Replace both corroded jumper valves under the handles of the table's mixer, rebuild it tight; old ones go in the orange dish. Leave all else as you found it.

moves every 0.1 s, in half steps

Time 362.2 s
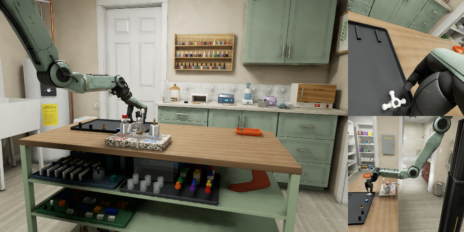C510 R449567564500600500583500556024t520526648i520586650m508552580r487550573e386503467

R509404481498482501500t500489500i500510500m500500508r500499506
R515402470498480501500i500507500m500500506r500499505
R525404458500480500500t500496500i500504500m500500505
R533416445500482500500r500499501
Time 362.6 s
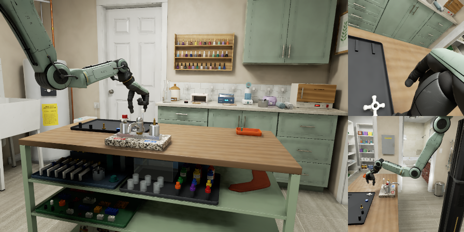C510 R452546557500600501574499567039t519516648i520596650m508553588r487549579e387505462

R536428433498482501500
R542440424498480501500
R548452415498480501500
R551470408498482501500
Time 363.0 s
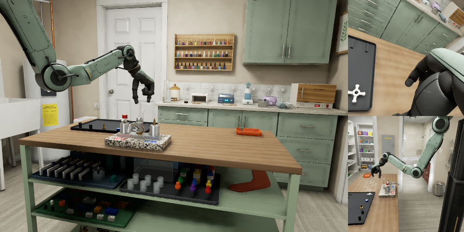C510 R460533544500600501565499576040t520515648i519596650m508553590r487548580e391506455

R552484407498482501500
R552498407498482501500
R551512408498482501500
R547534414500482500500
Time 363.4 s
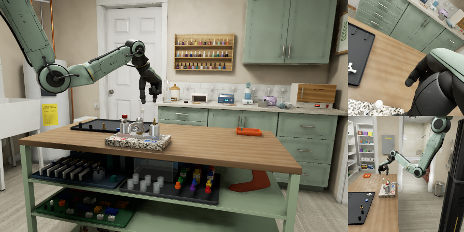C510 R471531523500600500553500585040t520515648i519596650m508553590r487548580e395507448

R542554424500482500500
R529576448497486500500
R513590474499490498500
R504588492
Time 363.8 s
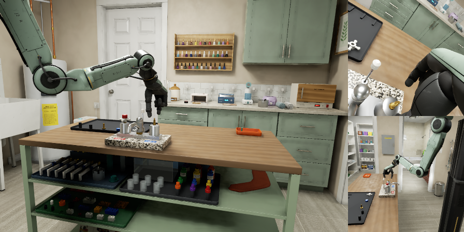C510 R478544509500600500543500590040t520515648i519596650m508553590r487548580e395507442

R502574499
R498552501
R497534500500500500500
R500518500
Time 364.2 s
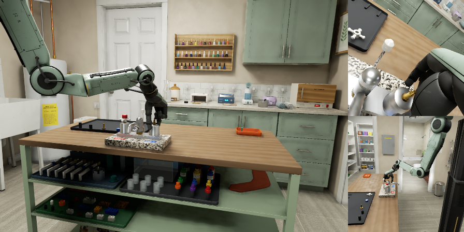C510 R478559509500600500541500591040t520516648i519596650m508553590r487548580e394508441

R500506500
hold
hold
Rt500502500i500498500
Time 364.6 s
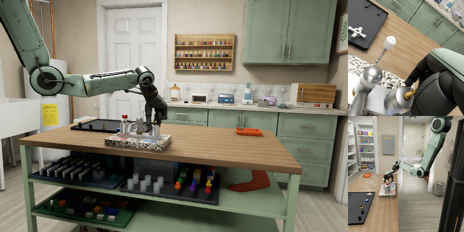C510 R479560509500600500541500591040t520516648i519596650m508553590r487548580e394508441

Rt500506500i500495500
hold
Ri500495500
Rt500503500i500495500
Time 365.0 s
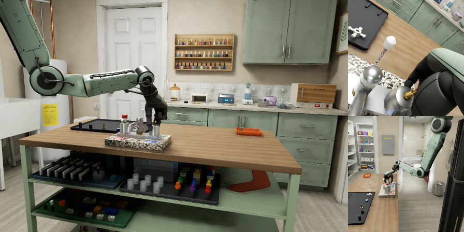C510 R479560509500600500541500591031t519521648i519591650m508553590r487548580e394508441

Rt500503500
Rt500503500i500496500
Rt500504500i500496500
Rt500502500i500497500
Rt501509499i501491499m500500497r500501498
Rt501516497i502484497m500499496r500500496
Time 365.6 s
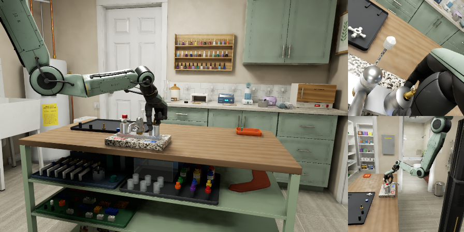C510 R479560509500600500541500591026t519524649i520587650m508553588r487549578e394508441

Rt502518496i503482496
R500498500t502520496i503480496m500500496r500500497
R500488500m500500496r500500497
R500474500t501519496m500500496r500500497
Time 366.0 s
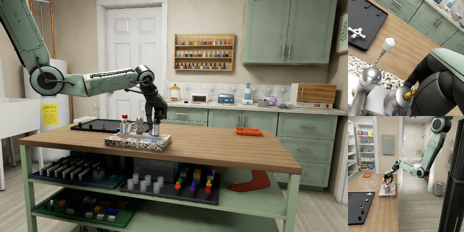C510 R479559509500600500541500591025t520525648i520586650m508552584r487549575e394508441

R500456500m500500496r500501497
R500440500m500500496r500501497
R500432500
R500430500m500500497r500501497
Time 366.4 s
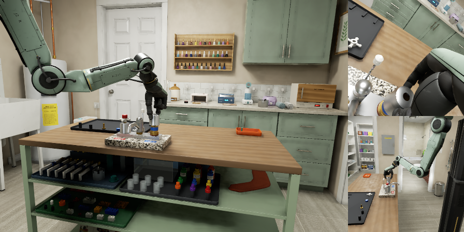C510 R478545509500600500541500591025t519525648i520586650m508552579r487550571e395508442

R500424503
R496418508m500501498r500501498
R483418529
R470424551m500502499r500501499
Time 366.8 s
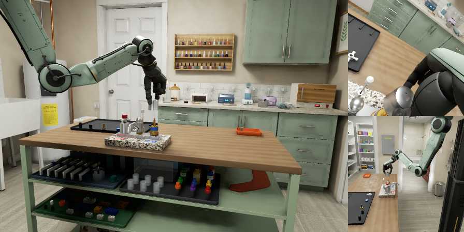C510 R476528513500600500542500591026t519525648i520586650m508553576r487551568e398506445

R457454574
R447488591
R444514595
R445528592
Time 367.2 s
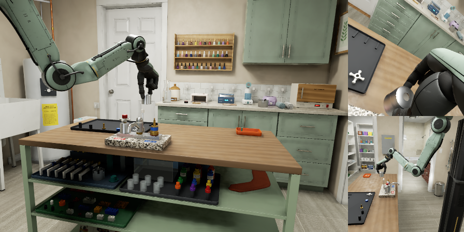C510 R465526532500600500542501591026t519525648i520586650m508554576r487551568e397505452

R447540588
R448548586
R449554584
R450558582
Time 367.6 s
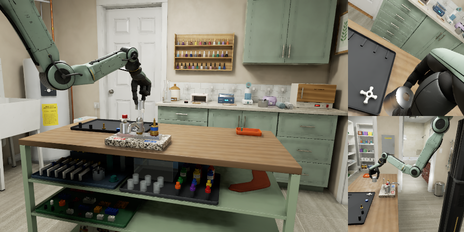C510 R454537551500600499541501591026t519525648i520586650m508554576r487551568e393504458

R451562580
R455564578
R455568575
R457572571
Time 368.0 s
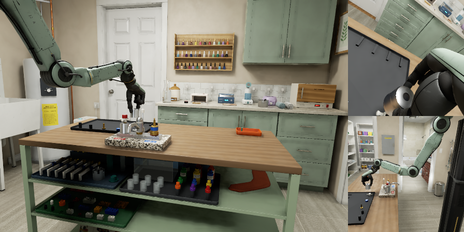C510 R445549566500600499541501591026t519525648i520586650m508554576r487551568e390502465

R461576566
R465576558
R475570542
R486558522
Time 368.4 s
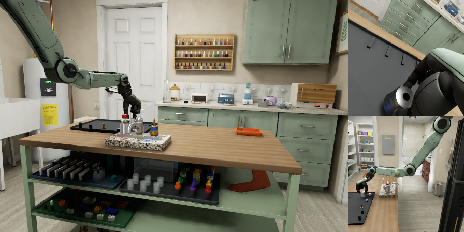C510 R437567579500600499541501591026t519525648i520586650m508554576r487551568e390499474

R497542507
R500526500
R502512499
R502504499500500500500
